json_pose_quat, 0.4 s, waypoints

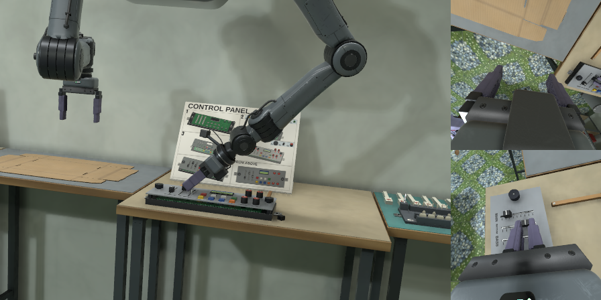R 188 -59 53, 9 70 -71, 99 -13 0, 15. L 253 299 215, 0 0 -100, 0 -100 0, 94. Base. Camera -1247 -235 401, 99 5 -16, 7 -99 8
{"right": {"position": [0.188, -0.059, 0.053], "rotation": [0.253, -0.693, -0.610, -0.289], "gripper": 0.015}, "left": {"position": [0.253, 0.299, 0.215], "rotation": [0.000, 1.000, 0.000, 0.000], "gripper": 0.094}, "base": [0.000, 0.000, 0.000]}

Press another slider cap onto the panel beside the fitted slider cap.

{"right": {"position": [0.188, -0.059, 0.051], "rotation": [0.250, -0.695, -0.609, -0.287], "gripper": 0.026}, "left": {"position": [0.253, 0.300, 0.215]}}
